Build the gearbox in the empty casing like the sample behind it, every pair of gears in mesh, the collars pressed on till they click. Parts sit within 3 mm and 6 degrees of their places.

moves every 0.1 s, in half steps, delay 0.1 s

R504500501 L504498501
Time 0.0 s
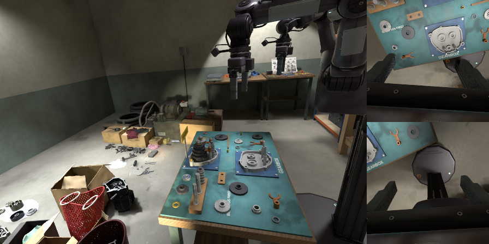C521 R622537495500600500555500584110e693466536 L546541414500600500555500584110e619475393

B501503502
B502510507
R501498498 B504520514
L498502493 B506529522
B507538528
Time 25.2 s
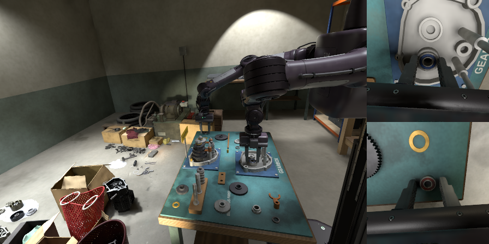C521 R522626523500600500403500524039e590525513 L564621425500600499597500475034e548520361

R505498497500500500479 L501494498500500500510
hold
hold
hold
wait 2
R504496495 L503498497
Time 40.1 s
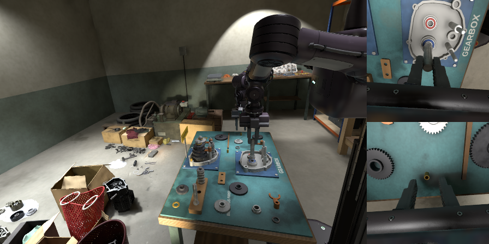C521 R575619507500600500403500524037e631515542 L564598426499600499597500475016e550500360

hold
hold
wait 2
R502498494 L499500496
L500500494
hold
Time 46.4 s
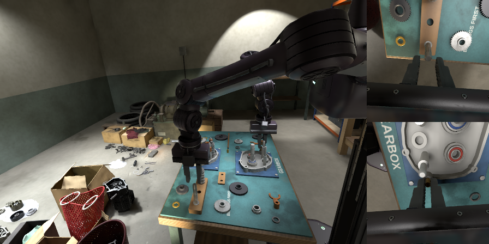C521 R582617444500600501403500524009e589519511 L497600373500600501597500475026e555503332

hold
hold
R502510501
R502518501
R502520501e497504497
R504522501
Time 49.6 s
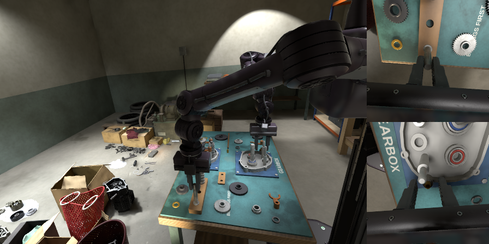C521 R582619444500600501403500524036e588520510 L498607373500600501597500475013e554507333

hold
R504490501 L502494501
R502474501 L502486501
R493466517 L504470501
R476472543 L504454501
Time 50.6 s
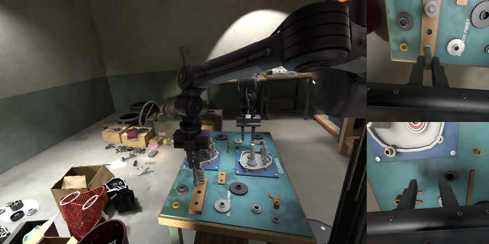C521 R567614466500600500403500524036e600515525 L501589384500600500597500475013e555499336

R450510583 L562474575
R449510580 L566484574500500500500e497482528
R448512582 L570492571e497478535
R448512582 L572496570e495488536
R448510582 L574500570e491500535
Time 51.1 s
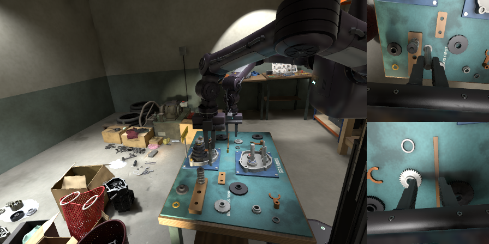C521 R553618489500600500403500524036e605514529 L519585404500600500597500475013e555494342

R453506575 L575504566e490504539
R461502561 L576508564e490504543
R477500539 L578510563e490506549
R491498516 L579512561
L580514557
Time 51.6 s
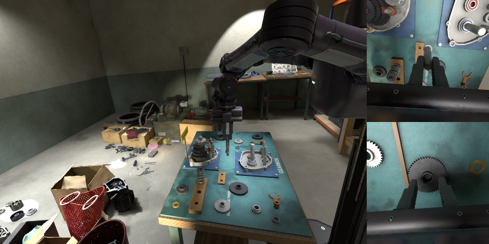C521 R544619503500600500403500524036e604514528 L540588423500600500597500475013e552494354

L581518554
L582524552
L582528545
L577528535e500518552
L563528520e500514538
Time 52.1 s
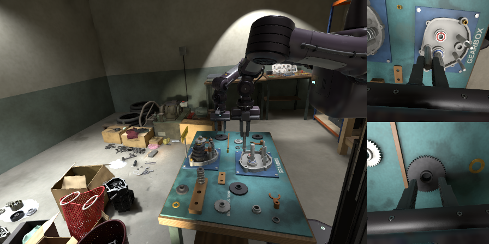C521 R544619503500600500403500524036e604514528 L562595437500600500597500475013e551499369

L544522506
L519508500
hold
hold
hold
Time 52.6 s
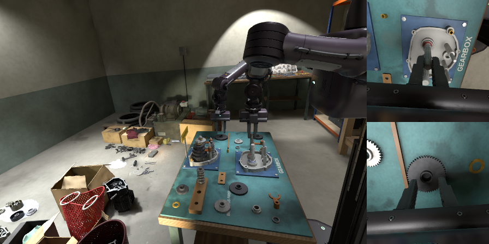C521 R543619503500600500403500524036e604514528 L567598438500600500597500475013e551501372

hold
R503498497 L501498496
R504496495 L500500494
hold
hold
hold
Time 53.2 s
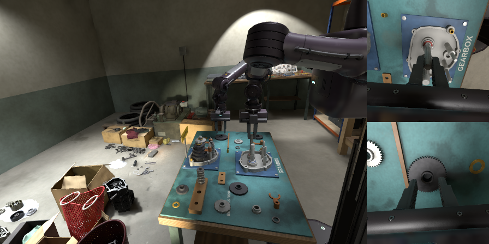C521 R544619503500600500403500524036e604514528 L567598438500600500597500475013e551501371

R503510497 L503504499
R503522497 L503510499
R503522497 L503514499
R503518497 L503514499
R503512497 L503514499
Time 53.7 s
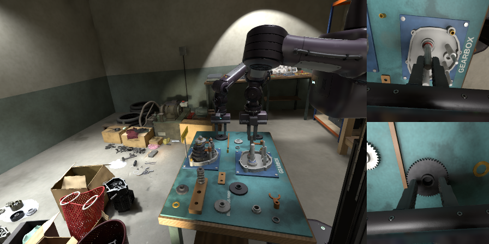C521 R544623503500600500403500524036e604517528 L567601438500600500597500475013e550503372

R503508499 L503516499
L503512499
L503508499
R501498496
hold
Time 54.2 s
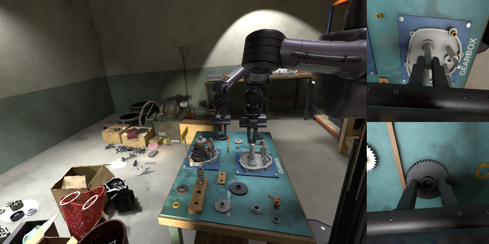C521 R544625503500600500403500524036e603517528 L567604438500600500597500475013e550505373

hold
hold
R503498499499500502479 L503502499500500500520
hold
hold
hold
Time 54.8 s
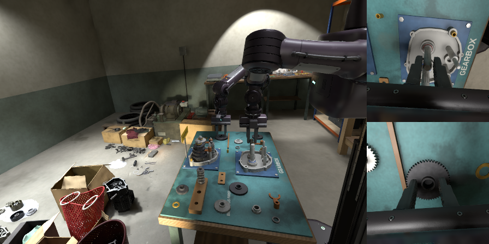C521 R544625503499600500403499524036e604518528 L567605438500600499597500475032e550505374

hold
hold
hold
hold
R501490498 L501490498
R501476498 L501472498
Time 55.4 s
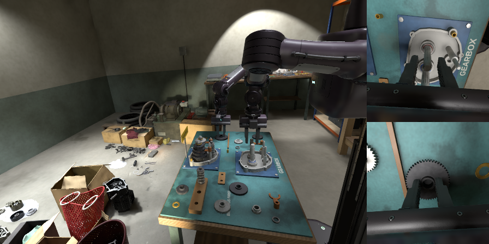C521 R544625503499600500403499524025e604517528 L567605438500600500597500475033e550505373

R504460487 L500456487
R510450470 L495448471e503462463
R515442446 L488462446e508452450
R521442421501502498500 L480494418e504470428
R522446404 L474518403e500498410
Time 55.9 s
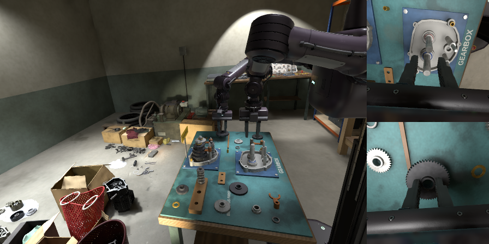C521 R546613495499600500403499525025e604512528 L565595430499600500597501475033e552495361

R524452400 L473528401
R526454399e470476469 L473530401
R528456402e467458460 L476532404500500500500
R528458400e462462450 L476532406
R529462398e462460443 L476534404
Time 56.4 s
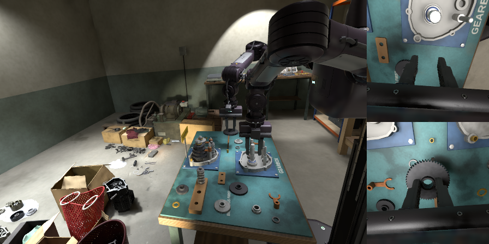C521 R553601467500600500403500525025e596504518 L557603403500600500597500475033e555500335

R527466397e463464440 L476534406e531538411
R526468399e463478438 L474534405e540554408
R527474397e463486433 L474536405e547550414
R529480396e466476422 L475536408e549544426
R528492408499502502500e470482423 L478534417e549538440
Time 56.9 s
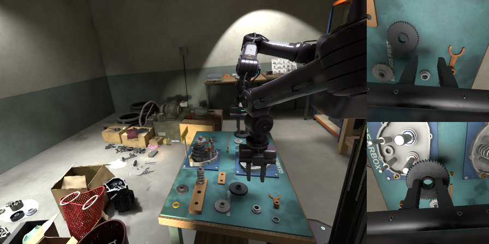C521 R560593439500600501403500525025e586496499 L550613377500600500597500475033e567512311

R521508427e476502438 L484530434e537528457
R515512454498500499500e483510461 L490520459e524518476
R507506483 L497506484
hold
hold
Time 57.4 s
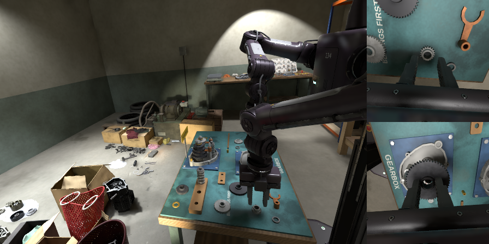C521 R564595424500600500403500526025e582496490 L546619363500600500597500475033e574516304

hold
hold
L502500501
hold
L503498505
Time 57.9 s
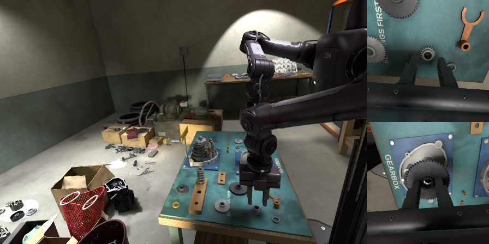C521 R564595424500600500403500526025e582497490 L546619364500600500597500475033e574516304

hold
hold
hold
R503502503 L504510499
R503508505 L504520501
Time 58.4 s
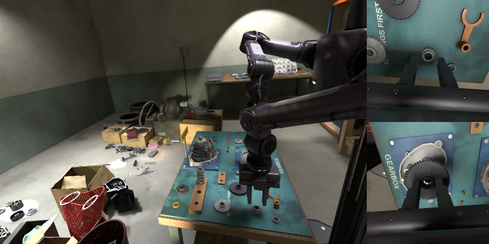C521 R564595425500600500403500526025e582497490 L546619364500600500597500475033e573516304

R503512505 L504522501
R501512504 L502518501
R503516503 L502512501
R504524501 L502506501
R504536501
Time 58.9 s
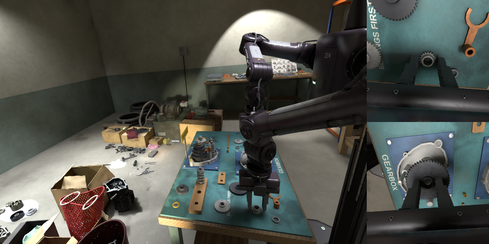C521 R564600425500600500403500526025e581500490 L546624364500600500597500475033e572518305

R502548501
R502552501
R504548501
R502536501e494520487
R504524501e496510492
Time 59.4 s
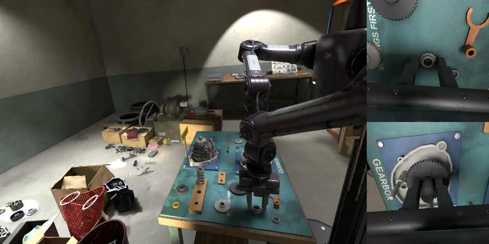C521 R564613425500600500403500526025e579508488 L546625364500600500597500475033e572518305

R504514501 L504500501
R502508501
hold
hold
hold
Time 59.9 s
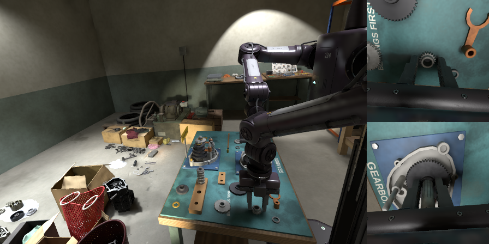C521 R564617425500600500403500526025e579509487 L546625364500600500597500475033e572518306

hold
R503500503500500500510 L502498501500500500479
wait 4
R502498501
hold
hold
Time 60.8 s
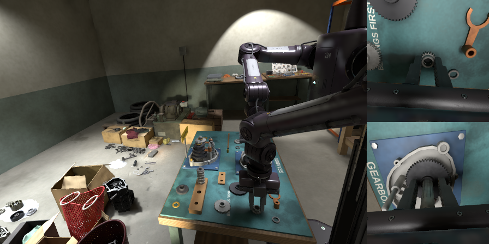C521 R564617425500600500403500526035e579509487 L546625364500600500597500475020e572518306

R502490501 L503492505
R502472501 L505480510
R504448501 L508468521
R504422501 L512458535500498500500
R501406504e517444514 L518450556500496500500
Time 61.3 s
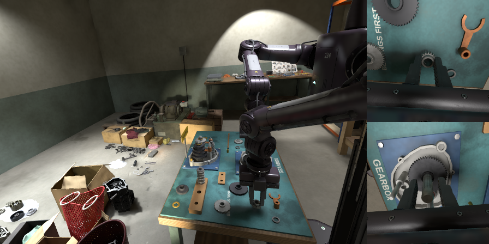C521 R564606425500600500403500526035e580503489 L548619369500600500597500476020e571516307

R498400508e520442515 L523446573500496500500
R482414524e522452522 L525446584500496500500
R458446552e523470533 L527450586500496500500
R439478571e518488535 L526452590500496500500
R435504578e513502531 L527456593500496500500e458462585
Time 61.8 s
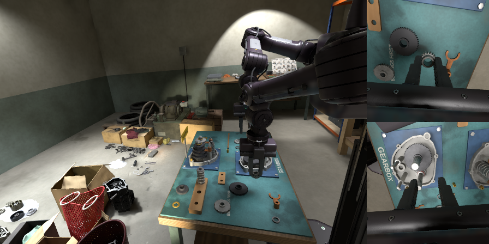C521 R555588435500600500403500526035e586492497 L554605391499600500598501480020e559510323

R433518577e507510523 L527460591500496500500e464450593
R436526576e503516518 L529462591500496500500e472446598
R438532575e498520512 L529464593500496500500e479458598
R439536573e494524506 L529468591500496500500e486476594
R437538572e492526499 L530474596501496498500e490484596
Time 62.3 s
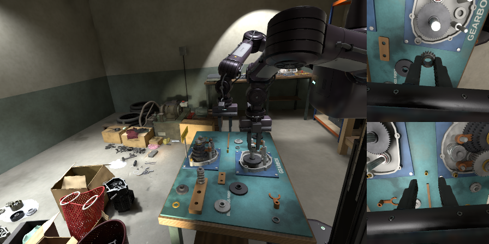C521 R537595456501600500403501526035e587496502 L561595417499600500599501483020e552498349

R437542570499498502500 L530480596501496498500e501474601
R439544571 L527492586502496501500e508478593
R442544570 L522508570502496501500
R441546565e478558478 L516514543
R439550564e475568467 L508506515502498501500
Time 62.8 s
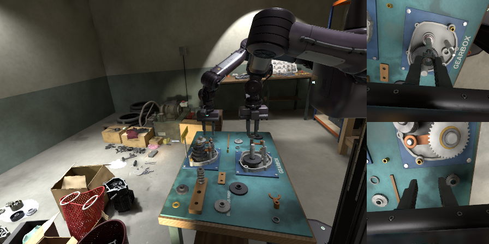C521 R519608476500600499403500525035e583507500 L567595438500600500599500487020e552496371

R451552556e478570464 L500500500
R464546541e481566462 L499498496500500500500
R479532525e486552466 L503498497
R493512508e490528478
hold
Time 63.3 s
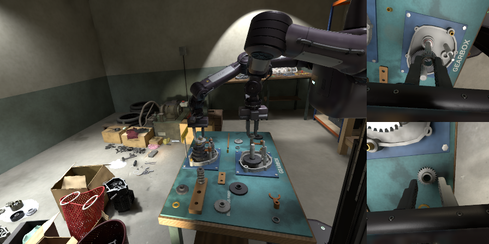C521 R509619486500600499403500525035e580520493 L567595438500600500599500487020e552496372

hold
R504498499502500501500
hold
hold
hold
hold
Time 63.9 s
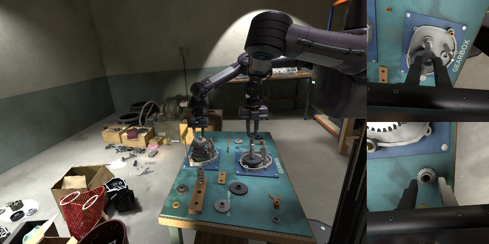C521 R509619486500600500403500525035e580520493 L567595438500600500599500487020e552496372

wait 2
R507510498 L501504498
R509522497 L501510496
R507522498 L501514496
R504518499 L503514499
R505512497 L503518499
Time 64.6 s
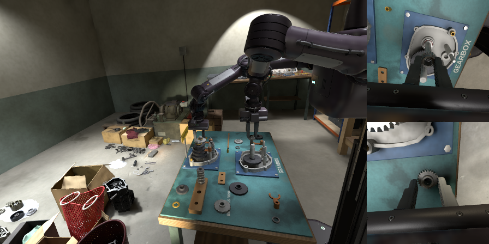C521 R510624486500600500403500525035e580523492 L567598438500600500599500487020e552498372

R505506497 L503524497
R504502499 L503538499
L503550499
L501554498
L501550498
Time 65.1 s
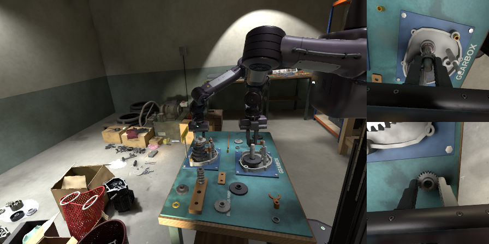C521 R510625486500600500403500525035e579524492 L567609437500600500599500487020e551505375

L503538499e498520508
L503526499e499510508
L503514499
L503510499
hold
